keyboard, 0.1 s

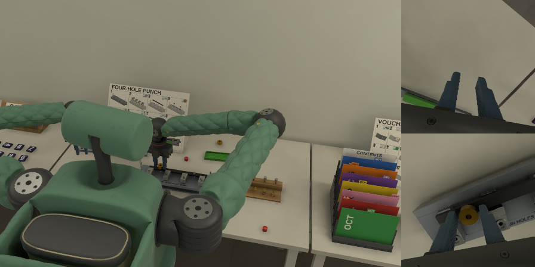R -163 1221 1442, 0 100 0, 93 0 -38, 34. L -498 1124 1412, 1 100 0, -99 1 -13, 26. Base. Camera 1296, 1 59 81, 100 -2 0

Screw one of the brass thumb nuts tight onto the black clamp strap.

R> f1 s1 q12
